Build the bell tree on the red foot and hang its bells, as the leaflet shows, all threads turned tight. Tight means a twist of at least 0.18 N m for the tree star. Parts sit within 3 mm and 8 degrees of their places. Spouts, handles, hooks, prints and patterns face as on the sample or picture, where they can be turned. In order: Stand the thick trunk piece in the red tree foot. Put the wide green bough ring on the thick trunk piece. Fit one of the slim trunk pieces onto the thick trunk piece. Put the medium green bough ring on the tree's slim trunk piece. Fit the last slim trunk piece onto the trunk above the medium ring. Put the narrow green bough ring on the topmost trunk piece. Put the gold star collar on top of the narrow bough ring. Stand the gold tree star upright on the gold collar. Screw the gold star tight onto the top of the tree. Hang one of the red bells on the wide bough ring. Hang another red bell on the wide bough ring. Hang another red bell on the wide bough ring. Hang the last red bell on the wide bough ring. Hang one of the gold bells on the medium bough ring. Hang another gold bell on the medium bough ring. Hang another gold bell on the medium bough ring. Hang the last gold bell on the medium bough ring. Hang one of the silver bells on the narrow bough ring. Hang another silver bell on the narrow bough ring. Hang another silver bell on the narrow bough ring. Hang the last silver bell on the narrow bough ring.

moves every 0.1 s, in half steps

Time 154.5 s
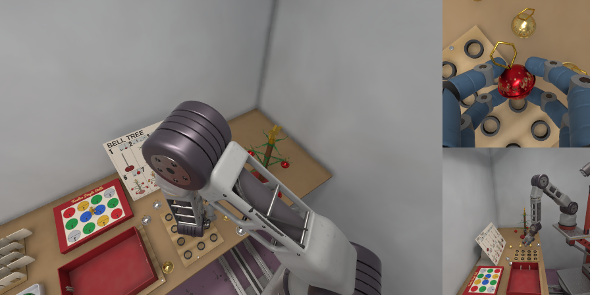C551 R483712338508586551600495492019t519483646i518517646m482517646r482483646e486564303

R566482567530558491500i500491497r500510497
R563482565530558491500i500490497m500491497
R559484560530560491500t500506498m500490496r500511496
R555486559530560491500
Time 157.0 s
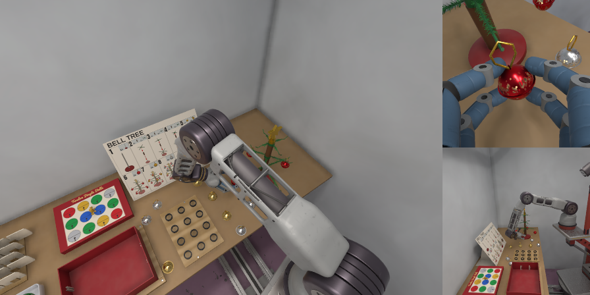C551 R515714373587548507499516401019t519482646i518517646m482517645r482483646e490599339

R505510503t500502499i500497499m500498499r500503499
Rt500499500i500501500m500501500r500499500
hold
Rt500499500i500501500r500499500
Rt500499500i500501500m500501500
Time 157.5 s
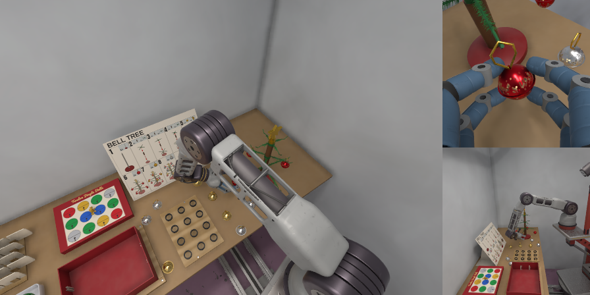C551 R515715373587548507499517401022t519481646i518519646m482519646r482481646e490600339

Rt500497500i500503500m500503500r500497500
Rt500496500i500503500m500504500r500496500
Rt500497500
Rt500499500
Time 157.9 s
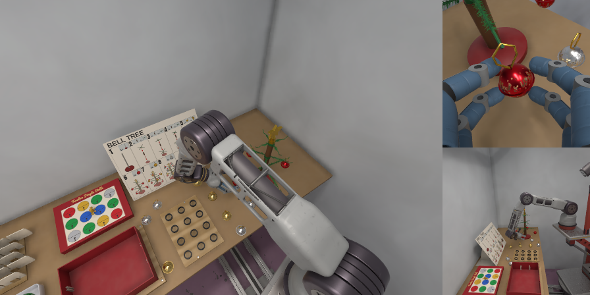C551 R515715373587548507499517401029t519477646i518522646m482522646r482478646e490600339

Ri500501500
Ri500502500m500501500r500499500
Rt500499500
Rm500502500r500499500
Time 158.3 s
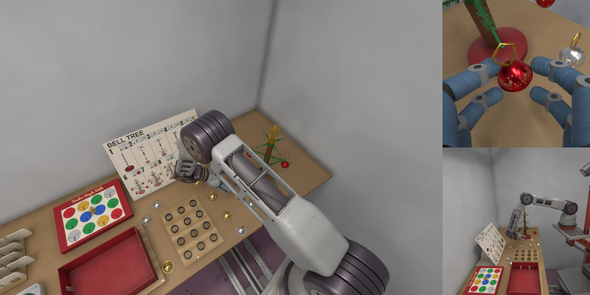C551 R515715373587548507499517401030t519477646i518523646m482523646r482476646e490600339

hold
hold
hold
R483490498t500497500i500503500m500503500r500497500
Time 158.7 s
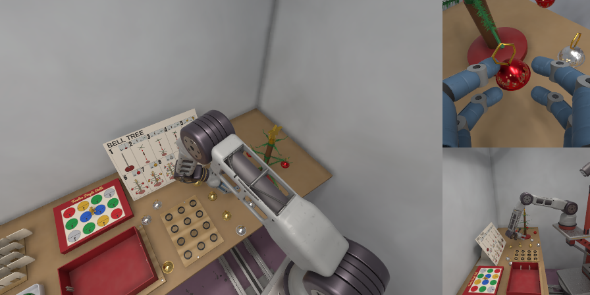C551 R515715373587548507499517401032t519476646i518524646m482525646r482476646e490600339

R463480496499498502500t500495500i500505500m500504500r500495500
R446472492494492508500
R439470486486484513500
R449476477474472523500t500497500i500503500m500503500r500497500
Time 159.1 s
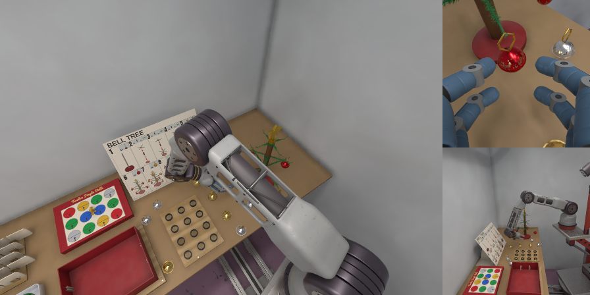C551 R505710371584553510505512401041t519471646i518528646m482528646r482471646e488595334

R464486474466462530500
R476490473465454531500
R476494473468450531500
R477494472472446531500
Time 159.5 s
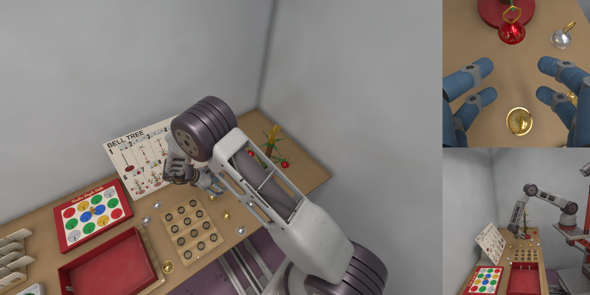C551 R498709366566573519536492407045t519469646i518530646m482530646r482469646e491579327

R477494472475444530500
R477494472479442527500
R477496474484440526500
R479496475490442524500
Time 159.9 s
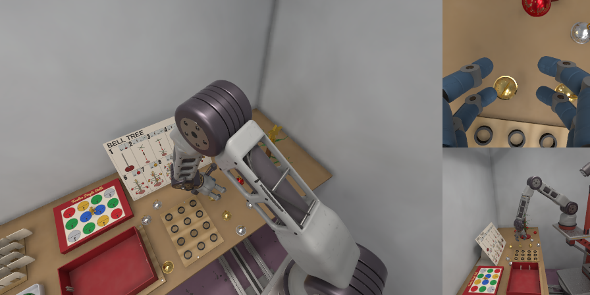C551 R493708361539587529573490432046t519469646i518531646m482531646r482469646e496566320

R480500478494444520500
R483506482496452516500
R489514487498464512500
R496524495500476509500
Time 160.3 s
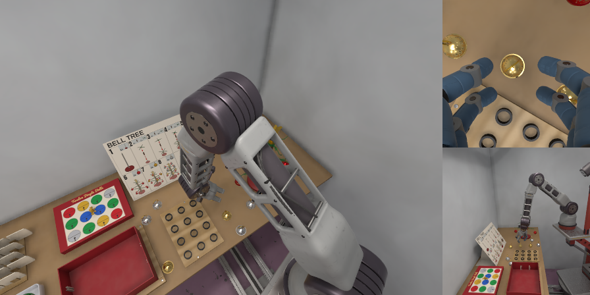C551 R488709357517592536592498462046t519469646i518531646m482531646r482469646e499561318

R497530501502484505500
R498520504
hold
R499500502500500500500
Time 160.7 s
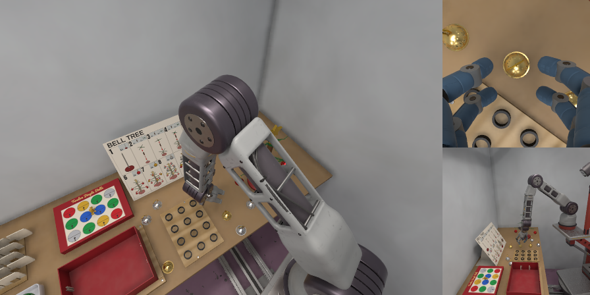C551 R488713357512592537595500468046t519469646i518531646m482531646r482469646e498564320

hold
R500500500
R500502500
R502520505
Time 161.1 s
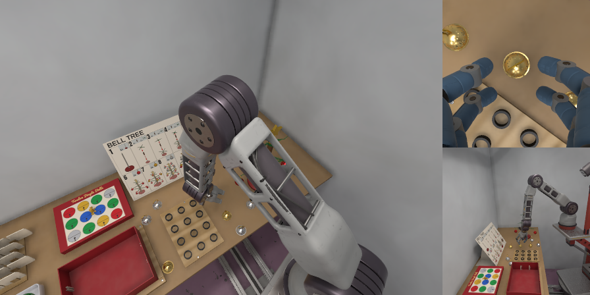C551 R488714357512592537595500469046t519469646i518531646m482531646r482469646e498564320

R503540511
R504552514498500499500
R505552512i500499500m500499500r500501500
R505546512t500504500i500495500m500496500r500505500
